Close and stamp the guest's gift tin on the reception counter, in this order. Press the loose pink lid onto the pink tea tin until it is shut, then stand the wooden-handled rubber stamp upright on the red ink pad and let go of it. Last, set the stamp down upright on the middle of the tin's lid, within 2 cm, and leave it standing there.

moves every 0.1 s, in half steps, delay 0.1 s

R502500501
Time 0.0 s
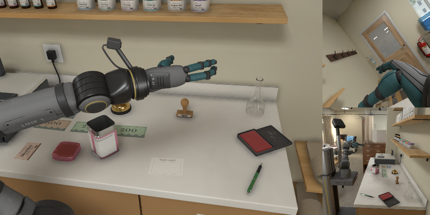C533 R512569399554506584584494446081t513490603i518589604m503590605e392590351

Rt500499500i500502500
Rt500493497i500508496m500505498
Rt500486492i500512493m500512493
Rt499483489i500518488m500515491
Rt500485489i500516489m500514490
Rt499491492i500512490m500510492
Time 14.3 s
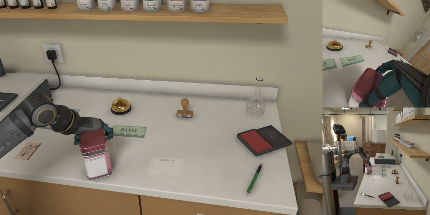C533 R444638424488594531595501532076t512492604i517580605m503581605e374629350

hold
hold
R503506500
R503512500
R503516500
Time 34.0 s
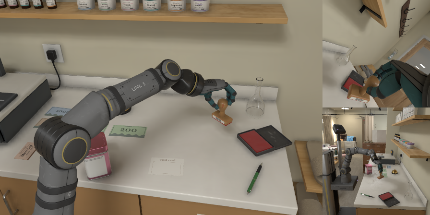C533 R533622440537592515590461518024t513520605i517558605m503557605e443595366

R350482468
R349482469
R349482469
R349482469499502502500
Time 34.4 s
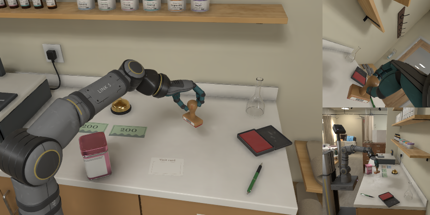C533 R510620436537592515590461518024t513520605i517558605m503557605e435593352

R349484469
R350486468
R350488468
R349490469
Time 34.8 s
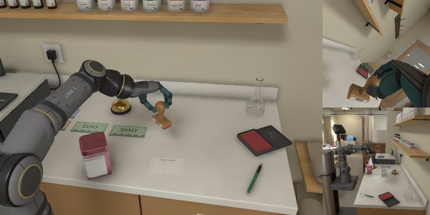C533 R487617431537592515590461518024t513520605i517558605m503557605e430593341

R349494469
R348498471
R351504471
R357508473
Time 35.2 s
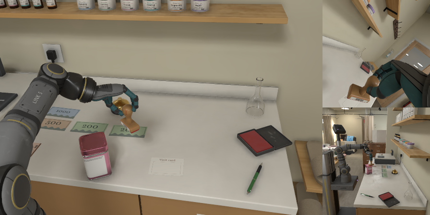C533 R464617426537592514590461517024t513520605i517558605m503557605e428595335

R369510473
R394512478
R422510485
R452508492
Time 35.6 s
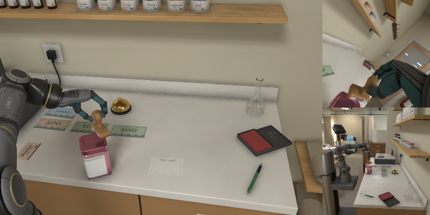C533 R447618423537592514590461517024t513520605i517558605m503557605e428595334

hold
hold
hold
hold
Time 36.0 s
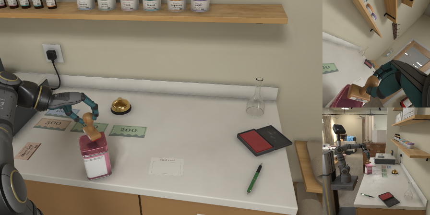C533 R443619422537592514591461518024t513520605i517558605m503557605e428595334

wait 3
R503500503
hold
hold
R502512504
R499526504
R499534504
R500534503
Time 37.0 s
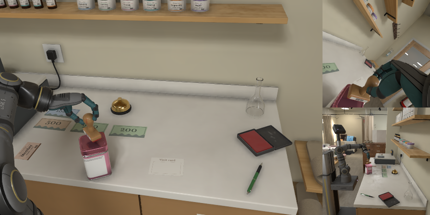C533 R443621423537592514591461518024t513520605i517558605m503557605e428595335

R502524501
hold
hold
hold
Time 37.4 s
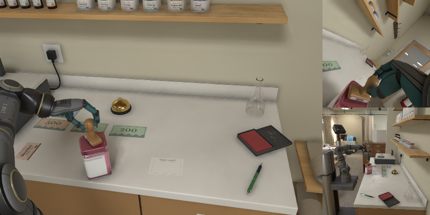C533 R443624423537592514591461517024t513521604i517558605m503557605e428595334

hold
R502504501t500504499i500496500m500499500
Rt500499500i500499500m500499500
Ri500501500m500501500
Rt500498500i500501500m500502500
Rt500498500i500502500m500503500
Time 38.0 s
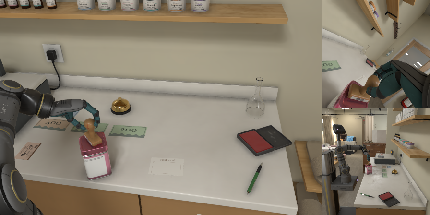C533 R443625423537592514591461517027t513520604i518560606m503558605e428595334

Rt500497500i500503500m500503500
Rt500494500i500505500m500506500
Rt500495500
hold
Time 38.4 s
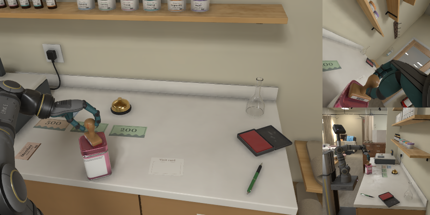C533 R443625423537592514591461518035t512516604i518564606m503562605e428595334

hold
R497492500t500496500i500504500m501504500
R491476498t500491500i500509500m501510500
R482452493t500485500i500514500m500515500
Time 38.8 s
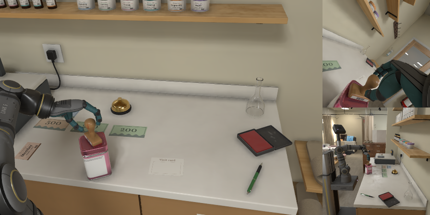C533 R443624422537592514591461518045t512511604i518569606m503568605e428595334

R472424490i500512500
R465406486
R460396485m500503500
R465404486
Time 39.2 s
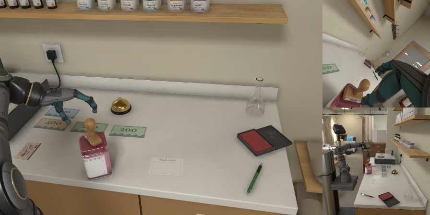C533 R438611421536592514591461518069t512499604i518580606m503580605e427594336

R472420487
R482446493
R490470497
hold
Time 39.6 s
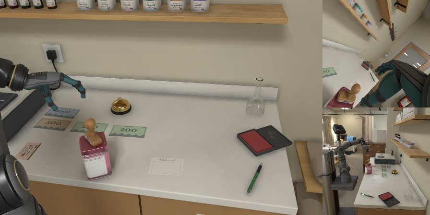C533 R434601419536592514591462518070t512498604i518581606m503581605e427594339

hold
hold
hold
hold
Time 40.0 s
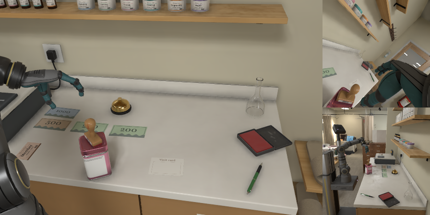C533 R433601419537592514591461518070t512498604i518581606m503581605e427594340

hold
hold
hold
hold
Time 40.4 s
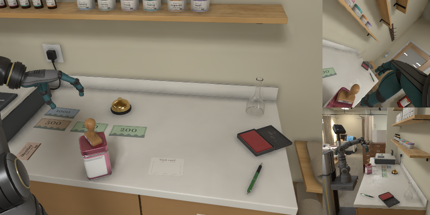C533 R434601419537592514591461518070t512498604i518581606m503581605e427594340

hold
hold
hold
hold
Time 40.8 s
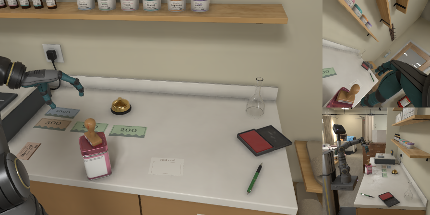C533 R434601419537592514591461518070t512498604i518581606m503581605e427594340

done
